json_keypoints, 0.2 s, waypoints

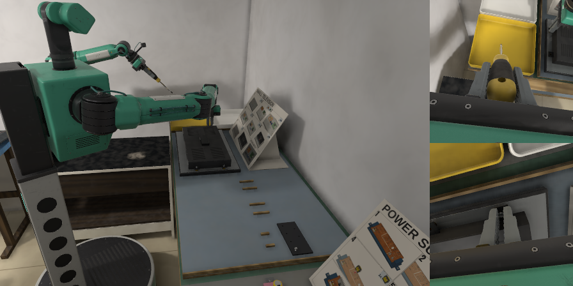R 740 18 55, 1 0 -100, 83 -56 1, 8. L 588 360 300, 62 -35 -70, -51 -86 -1, 33. Base. Camera -192 -1115 684, 58 68 -45, 77 -64 3
{"right": {"points": [738.9, 17.5, 174.5, 728.6, 25.6, 54.4, 751.8, 9.9, 54.6]}, "left": {"points": [513.4, 402.0, 384.2, 574.3, 336.9, 299.6, 601.0, 382.4, 300.3]}, "base": [0.0, 0.0, 0.000]}

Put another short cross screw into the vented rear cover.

{"right": {"points": [739.5, 17.7, 174.3, 722.8, 29.9, 54.2, 758.5, 5.8, 54.5]}, "left": {"points": [513.8, 402.0, 384.3, 583.0, 351.0, 299.9, 593.1, 368.3, 300.2]}}
